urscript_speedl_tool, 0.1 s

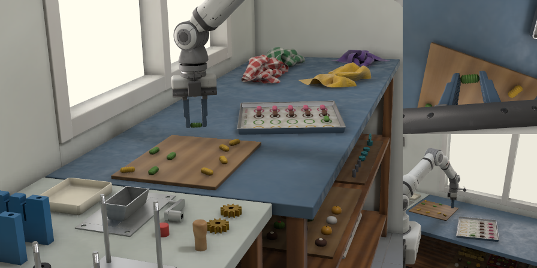R -33 433 1556, 0 100 0, 100 0 4, 31. Base. Camera 490, -1 29 96, 100 5 0

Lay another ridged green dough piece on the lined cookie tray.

speedl(in_tool([0.050, 0.162, -0.035, 0.00, 0.00, -0.72]), a=5)
rq_move(184)
set_base([0.000, 0.000, 0.00])
